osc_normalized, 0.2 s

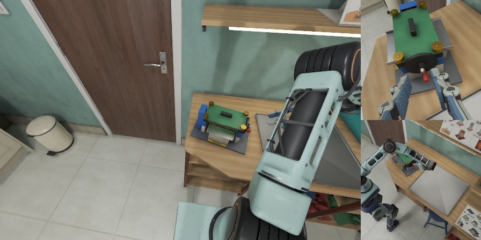R 502 -213 206, 19 68 -71, 96 -27 0, 37. Base. Camera -4 146 737, 63 9 -77, 14 -99 0

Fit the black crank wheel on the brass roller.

done
